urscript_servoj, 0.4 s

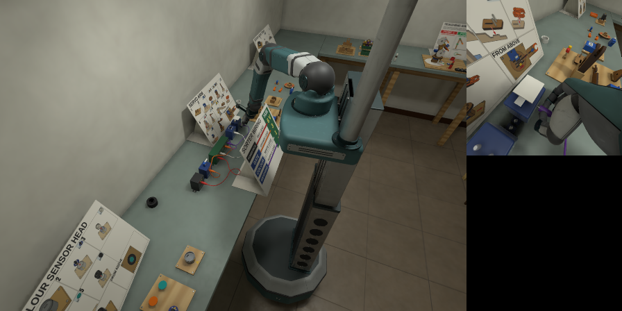R joints 54 92 73 -11 51, 417 -430 30, 38 27 -89, -7 -94 -32, 0, tips 17 35 105, 19 55 107, 7 45 63. Torso joints 943. Base. Camera 119 848 1043, 19 -69 -70, -96 -27 0
servoj([0.9411, 1.6026, 1.2811, -0.1961, 0.8825])
rq_move(255)
set_thumb([0.017, 0.035, 0.105])
set_index([0.019, 0.055, 0.107])
set_middle([0.007, 0.045, 0.063])
set_torso([0.943])
set_base([0.000, 0.000, 0.0000])

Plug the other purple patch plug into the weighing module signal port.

servoj([0.9235, 1.6110, 1.2510, -0.1810, 0.8982])
set_thumb([0.021, 0.055, 0.094])
set_index([0.024, 0.036, 0.092])
set_base([0.000, 0.000, -0.0006])
